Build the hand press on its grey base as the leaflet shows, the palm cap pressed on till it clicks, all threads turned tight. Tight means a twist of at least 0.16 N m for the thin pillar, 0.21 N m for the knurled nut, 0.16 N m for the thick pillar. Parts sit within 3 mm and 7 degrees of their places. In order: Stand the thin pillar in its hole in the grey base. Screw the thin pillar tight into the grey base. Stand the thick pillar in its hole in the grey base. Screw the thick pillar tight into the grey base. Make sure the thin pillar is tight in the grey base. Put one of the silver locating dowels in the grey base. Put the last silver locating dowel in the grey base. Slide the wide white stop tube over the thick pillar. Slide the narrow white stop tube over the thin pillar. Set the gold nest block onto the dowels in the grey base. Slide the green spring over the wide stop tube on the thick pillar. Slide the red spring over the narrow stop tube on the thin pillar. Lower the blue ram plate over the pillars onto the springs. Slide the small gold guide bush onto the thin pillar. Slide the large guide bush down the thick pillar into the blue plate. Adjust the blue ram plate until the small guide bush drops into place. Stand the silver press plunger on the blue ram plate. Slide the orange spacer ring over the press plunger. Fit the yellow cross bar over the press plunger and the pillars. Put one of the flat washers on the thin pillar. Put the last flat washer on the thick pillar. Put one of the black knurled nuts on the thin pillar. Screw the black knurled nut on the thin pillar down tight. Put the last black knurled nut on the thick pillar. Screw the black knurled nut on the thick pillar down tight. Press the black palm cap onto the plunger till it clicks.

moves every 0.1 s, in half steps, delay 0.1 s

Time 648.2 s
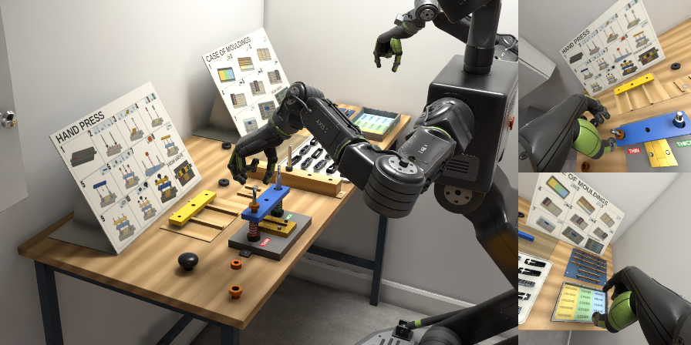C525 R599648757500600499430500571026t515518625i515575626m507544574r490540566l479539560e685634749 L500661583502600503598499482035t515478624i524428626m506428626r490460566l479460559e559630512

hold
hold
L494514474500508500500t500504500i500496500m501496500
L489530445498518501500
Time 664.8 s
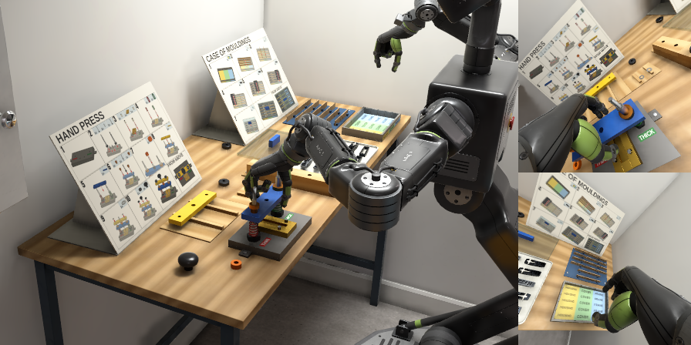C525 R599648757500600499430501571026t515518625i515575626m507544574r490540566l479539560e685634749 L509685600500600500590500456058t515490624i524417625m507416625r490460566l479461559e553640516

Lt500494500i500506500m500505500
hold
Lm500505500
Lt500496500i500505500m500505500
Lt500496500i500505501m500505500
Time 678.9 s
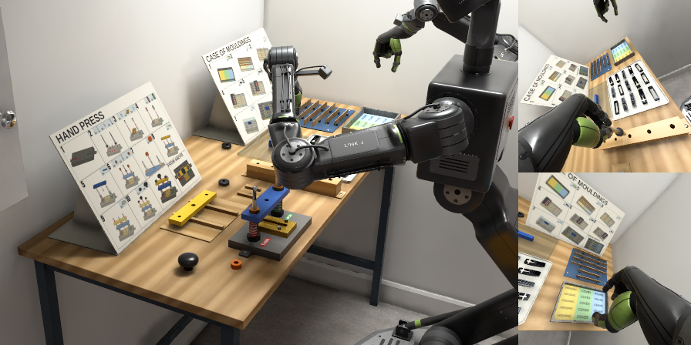C525 R599649758500600499430501571026t515518625i515575626m507544574r490540566l479539560e685634749 L524655664500600500482500402001t515460624i521444625m504445625r488450622l472448609e520647578

L494388461i500506498
L485426423
L477466391
L471490374
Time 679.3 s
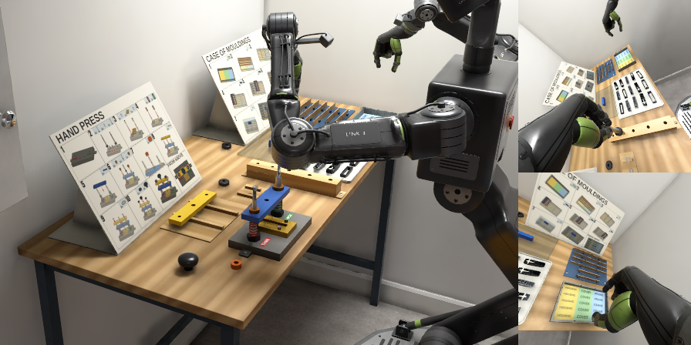C525 R599649758500600499430501571026t515518625i515575626m507544574r490540566l479539560e685634749 L520639649500600500482500402000t515460624i521444625m504445625r488450622l472448609e520639570

L470496373
L472500373e531506399
L473500375e538504400
L472500373
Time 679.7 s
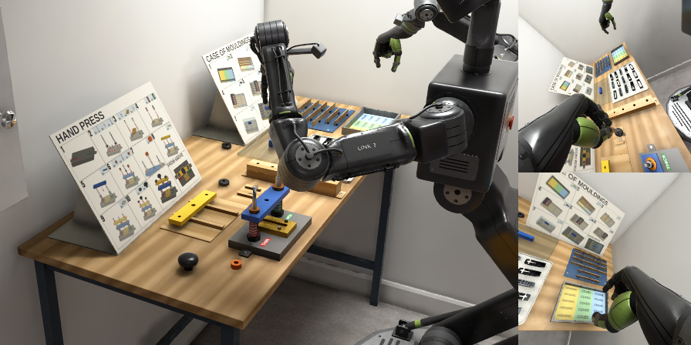C525 R599649758500600499430501571026t515518625i515575626m507544574r490540566l479539560e685634749 L514639622500600500482500402000t515460624i521444625m504445625r488450622l472448609e526640549

L471504376
L474524386
L476548405
L487566444
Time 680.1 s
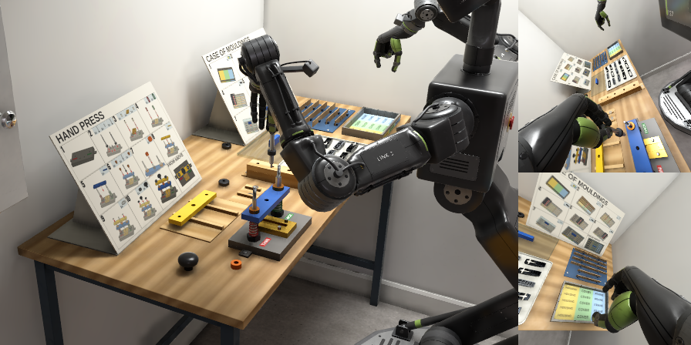C525 R599648757500600499430501571026t515518625i515575626m507544574r490540566l479539560e685634749 L508644599500600500482500402000t515460624i521444625m504445625r488450622l472448609e537642531

L495572480
L499556498
L498530501
L500512500
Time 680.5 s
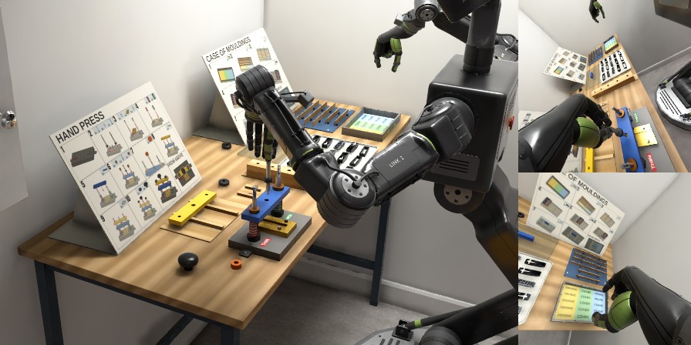C525 R599648757500600499430501571026t515518625i515575626m507544574r490540566l479539560e685634749 L508656596500600499482499402000t515460624i521444625m504445625r488450622l472448609e543644526

L501504502
hold
hold
hold
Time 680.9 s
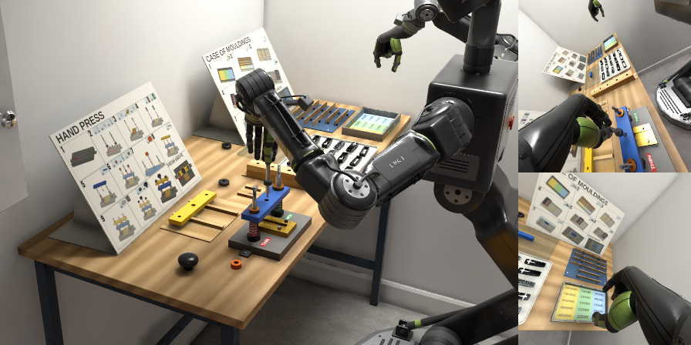C525 R599648757500600499430501571026t515518625i515575626m507544574r490540566l479539560e685634749 L508657596500600499482499402000t515460624i521444625m504445625r488450622l472448609e543644525

hold
hold
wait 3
L501500502
hold
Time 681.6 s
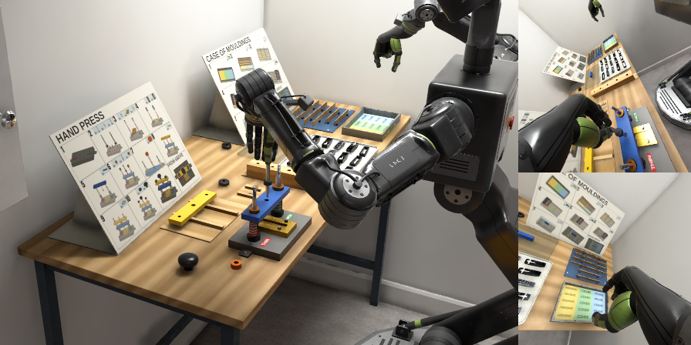C525 R599648757500600499430501571026t515518625i515575626m507544574r490540566l479539560e685634749 L508657596500600499482499402000t515460624i521444625m504445625r488450622l472448609e543644525

hold
hold
L500498500
L499498503
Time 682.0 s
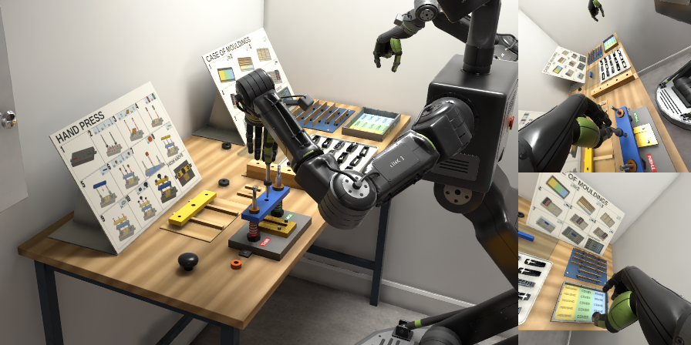C525 R599648757500600499430501571026t515518625i515575626m507544574r490540566l479539560e685634749 L508657596500600499482499402000t515460624i521444625m504445625r488450622l472448609e543644526

L497502504
L499506503
L500508500
hold
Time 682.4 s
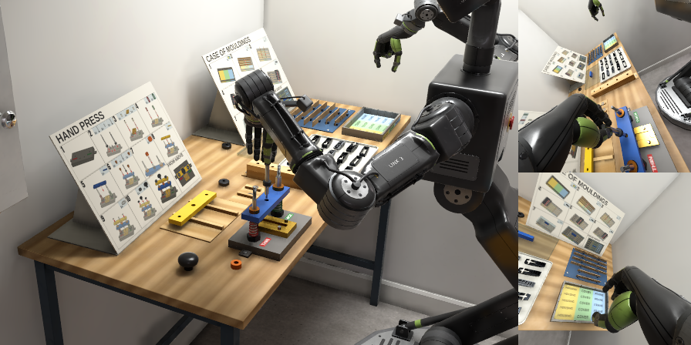C525 R599649757500600499430501571026t515518625i515575626m507544574r490540566l479539560e685634749 L507658597500600499482499402000t515460624i521444625m504445625r488450622l472448609e543645526

L500502500
L500502500
L500502500
L500502500
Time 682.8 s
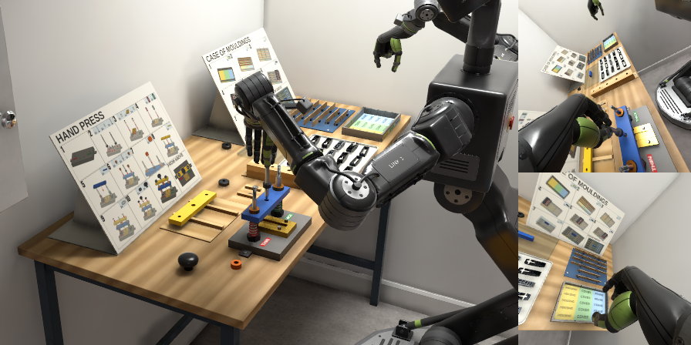C525 R599648757500600499430501571026t515518625i515575626m507544574r490540566l479539560e685634749 L507659597500600499482499402000t515460624i521444625m504445625r488450622l472448609e543645526

L500504500
L500506500
L500508500
L502510499
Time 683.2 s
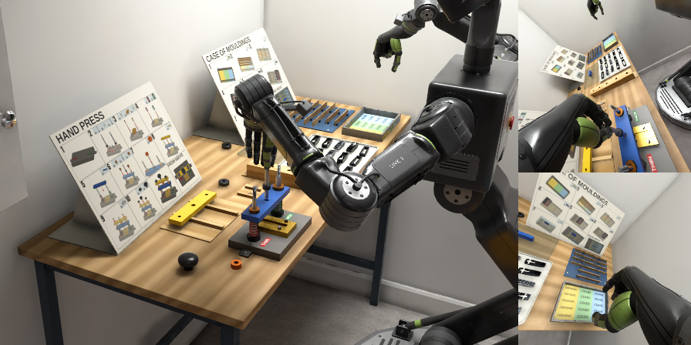C525 R599648757500600499430501571026t515518625i515575626m507544574r490540566l479539560e685634749 L507661597500600499482499402000t515460624i521444625m504445625r488450622l472448609e543645525

L502510499
L499510498
L499510498
L500510500
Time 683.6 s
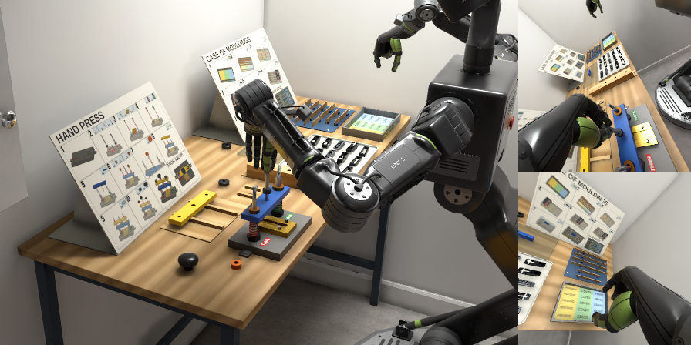C525 R599648757500600499430501571026t515518625i515575626m507544574r490540566l479539560e685634749 L507663597500600499482499402000t515460624i521444625m504445625r488450622l472448609e544646524

L500508500
L500510500
L500510500
L500510500
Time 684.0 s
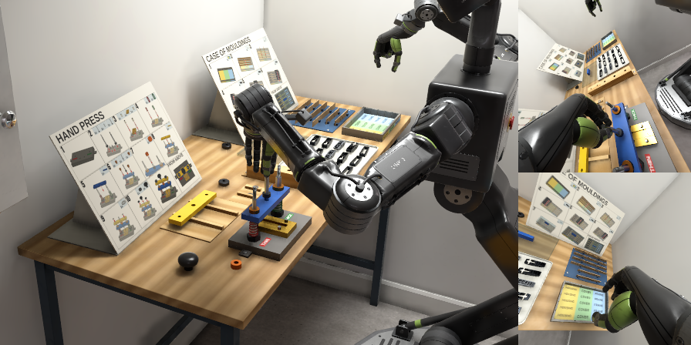C525 R599648757500600499430501571026t515518625i515575626m507544574r490540566l479539560e685634749 L507666597500600499482499402000t515460624i521444625m504445625r488450622l472448609e545646524

L500510500
L500510500
L500506500
L500498500
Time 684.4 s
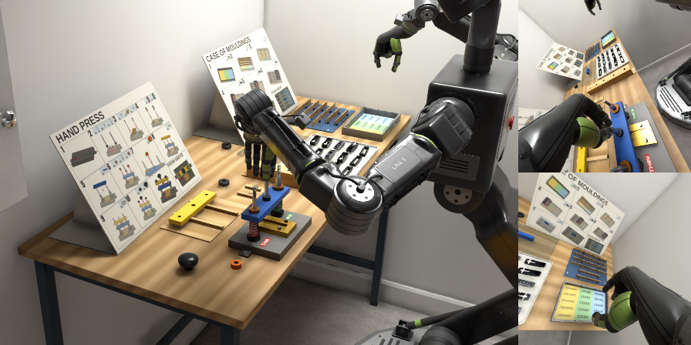C525 R599648757500600499430500571026t515518625i515575626m507544574r490540566l479539560e685634749 L507668597500600499482499402000t515460624i521444625m504445625r488450622l472448609e545646523

hold
hold
hold
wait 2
Lt500493498
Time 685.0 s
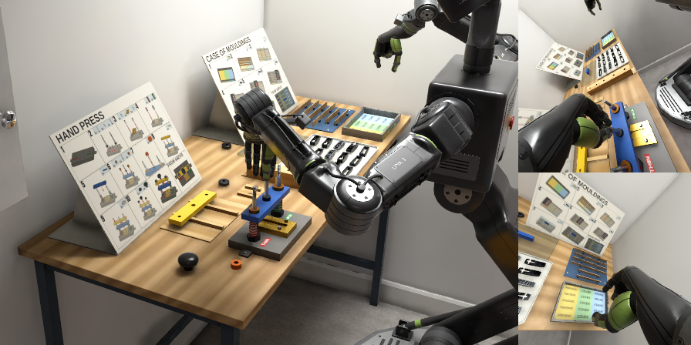C525 R599648757500600499430501571026t515518625i515575626m507544574r490540566l479539560e685634749 L507667597500600499482499402001t515461624i522444625m504445625r488450622l472448609e545646523

Lt500498499i500502499m500501499
Lt500501500i500499500m500499500r500499500l500499500
Lt500503500i500497500m500497500r500497500l500497500
Lt500505500i500495500m500495500r500494500l500495500
Lt500511500i500490500m500490500r500489500l500486500
Lt500509500i500492500m500492500r500492499l500488500
Lt500506500i499497500m500496500r500491500
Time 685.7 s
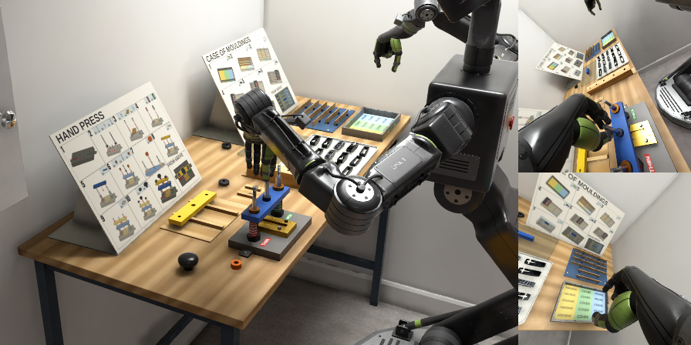C525 R599648757500600499430501571026t515518625i515575626m507544574r490540566l479539560e685634749 L507667597500600499482499402016t515468624i522436625m504437625r488442622l472439610e545646523

Lr500494500l501497500
hold
hold
L502492499
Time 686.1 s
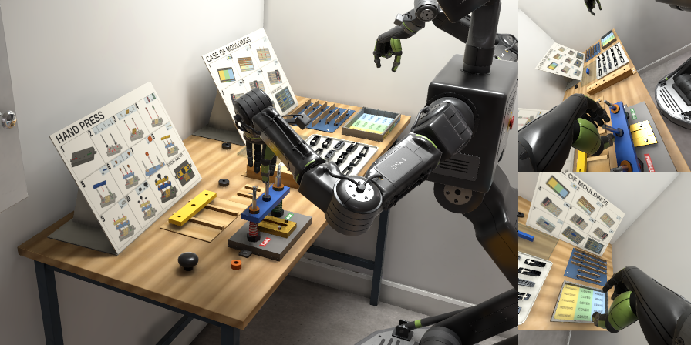C525 R599648757500600499430501571026t515518625i515575626m507544574r490540566l479539560e685634749 L507667597500600499482499402021t515472624i521435625m504435625r488435621l473433609e545646523

L502484499
L500474500
L500466500
L500462500
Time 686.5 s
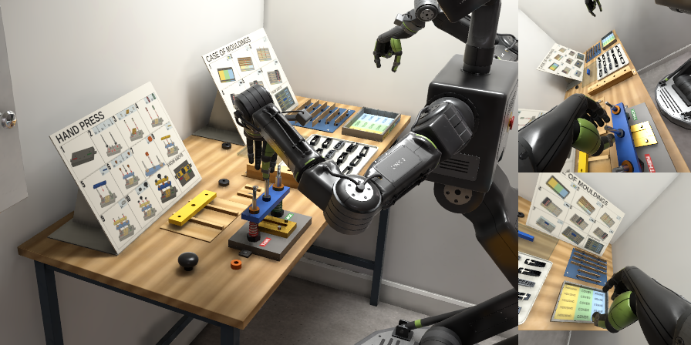C525 R599648757500600499430501571026t515518625i515575626m507544574r490540566l479539560e685634749 L507664597500600499482499402021t515472624i521435625m504435625r488434621l473433609e544646525

L501464497
L502478499
L500492500
L500498500
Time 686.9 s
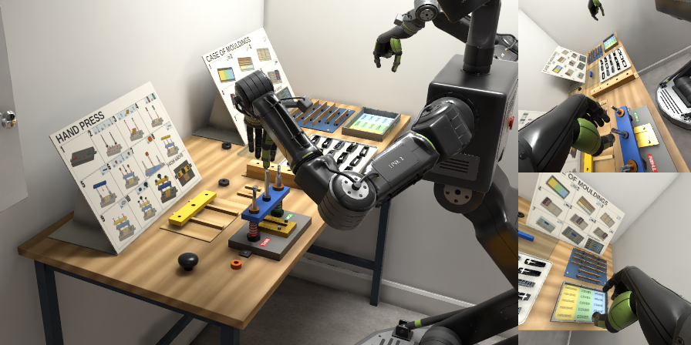C525 R599648757500600499430501571026t515518625i515575626m507544574r490540566l479539560e685634749 L507658597500600499482499402021t515472624i521435625m504435625r488434621l473433609e542645526

hold
hold
Lt500503501i501495502m500498501r500501500
Lt500515502i501482503m500489502r500510494l501503499
Lt500529501i502469501m501474502r502525476l505519489
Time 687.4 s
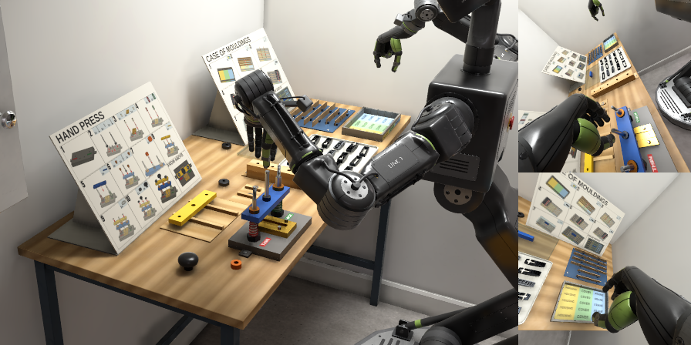C525 R599648757500600499430501571026t515518625i515575626m507544574r490540566l479539560e685634749 L507658597500600499482499402030t515476625i521429627m504432626r488437620l473434609e542645526

Lt500535498i502468498m502465500r502524459l506527472
Lt500527496i502477496m502470498r502513454l505523457
Ll501509464
Lr500498487l500501481
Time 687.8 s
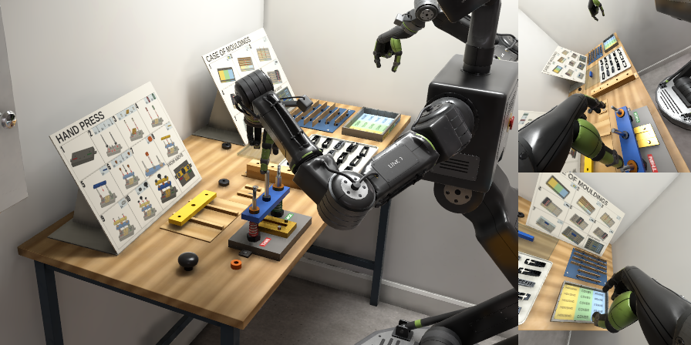C525 R599648757500600499430501571026t515518625i515575626m507544574r490540566l479539560e685634749 L507658597500600499482499402096t515510623i523398625m506396626r490460570l479462567e542645526

Lt500502500r500499496l501500495
Li500496499r500500498l501500498
hold
hold
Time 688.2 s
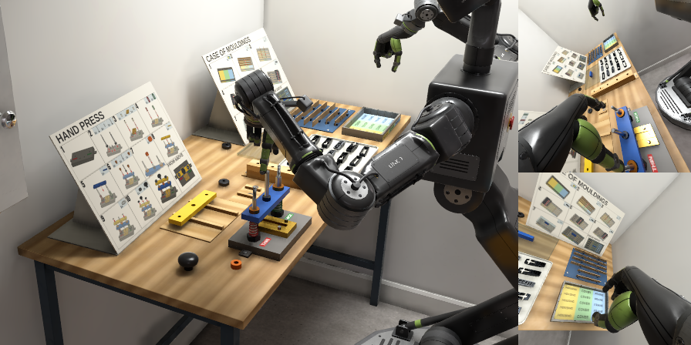C525 R599648757500600499430501571026t515518625i515575626m507544574r490540566l479539560e685634749 L507658597500600499482499402096t515513623i524395625m506394625r490460566l479462561e542645526

Ll500500499
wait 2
Ll500499499
L499490498t500487501i500511501m501508500
L498464492500496500500t500483501i500514501m501512500
L491448476502486499500t500485501i500513500m500512500
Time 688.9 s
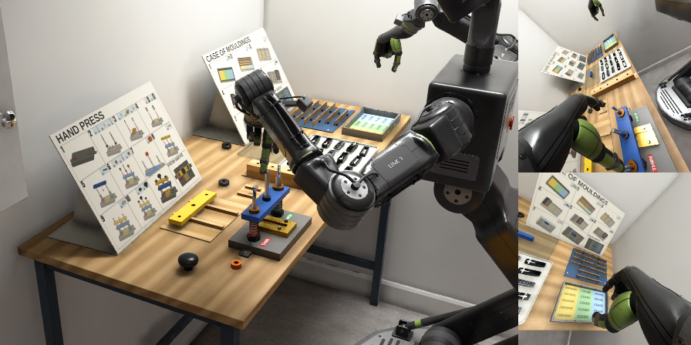C525 R599648757500600499430501571026t515518625i515575626m507544574r490540566l479539560e685634749 L507656597500600499482499402091t515506624i523401626m506398625r490460566l479461560e542645527

L475462439502462499500t500488500i500511500m500512500
L461486405500442500500t500486500i500512500m500512500
L454496391501434502500t500487500i500513500m500512500
L455502393501432502500t500489500i500512500m500512500
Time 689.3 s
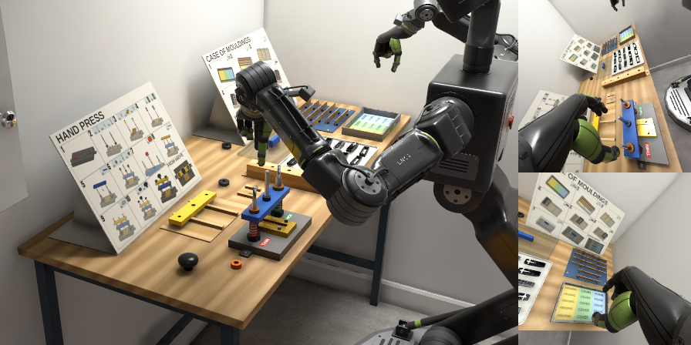C525 R599649757500600499430501571026t515518625i515575626m507544574r490540566l479539560e685634749 L501650582501600500513500401057t515488624i523417625m506414625r490460566l479461560e554635515

L457512401500432500500t500498500i500505500m500511500e594404450
L463532418500440500500t500498500i500504500m500505500e578420469
L473570449501466502500t500501500i500501500m500500499
L486602476t500495499i500504499m500501499r500500499l500500499
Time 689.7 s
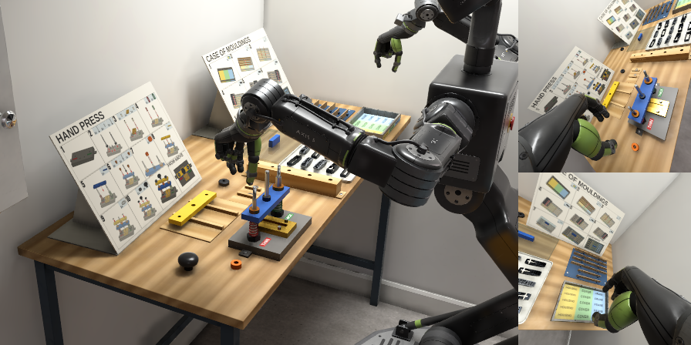C525 R599648757500600499430500571026t515518625i515575626m507544574r490540566l479539560e685634749 L492655563500600500555500417041t515482624i523426625m506425625r490460566l479461560e569619508

L494618492t500501500i500501500m500501500r500500501l501500500
L497618499t500496500i500502500m500503500r500500499l500500499
L499620503t500501500i500499500m500499500r500500501l500500501
L499610503t500495500i500502500m500501500r500500499l500500499
